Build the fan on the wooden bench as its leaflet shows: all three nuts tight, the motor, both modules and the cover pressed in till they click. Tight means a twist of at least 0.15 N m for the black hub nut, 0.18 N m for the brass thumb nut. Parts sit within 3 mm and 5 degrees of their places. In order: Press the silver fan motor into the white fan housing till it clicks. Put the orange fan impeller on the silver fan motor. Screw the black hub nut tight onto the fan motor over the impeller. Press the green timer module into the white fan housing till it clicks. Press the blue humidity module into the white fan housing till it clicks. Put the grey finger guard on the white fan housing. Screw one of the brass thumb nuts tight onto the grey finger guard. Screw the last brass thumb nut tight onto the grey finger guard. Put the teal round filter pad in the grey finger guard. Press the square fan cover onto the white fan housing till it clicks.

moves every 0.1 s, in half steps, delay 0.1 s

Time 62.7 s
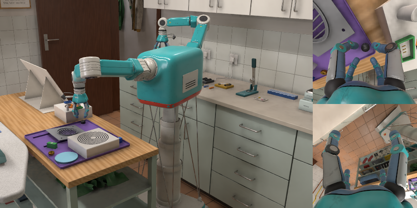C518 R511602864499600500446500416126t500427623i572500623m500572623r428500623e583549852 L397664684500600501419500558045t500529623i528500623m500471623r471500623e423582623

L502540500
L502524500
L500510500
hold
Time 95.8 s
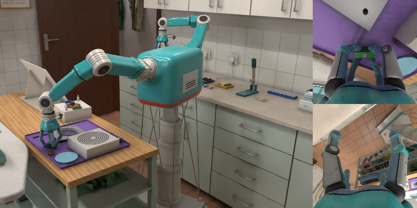C518 R511602864499600500446500416126t500427623i572500623m500572623r428500623e583549852 L378667606500600501589499545027t500520624i520500624m500479623r479500623e436573616

Lt500490495i484500492m500515492r516500492
Lt500489495i484500492m500516493r516500492
L500494500t500490495m500515493r515500493
L500484500
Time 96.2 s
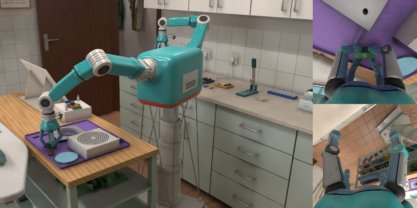C518 R511602864499600500446500416126t500427623i572500623m500572623r428500623e583549852 L378668606500600501589499545024t500519622i518500622m500481622r481500622e436573616

L500472500
L503464508
L504462520500498500500
L505466540500494500500
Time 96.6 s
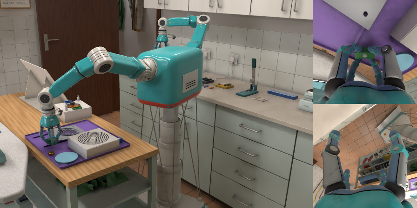C518 R511602864499600500446500416126t500427623i572500623m500572623r428500623e583549852 L378661608500600501589499546024t500518622i518500622m500481622r481500622e438569616

L505470562500490500500
L506472584500480500500e514488497
L509474598500472500500
L510474604500468500500
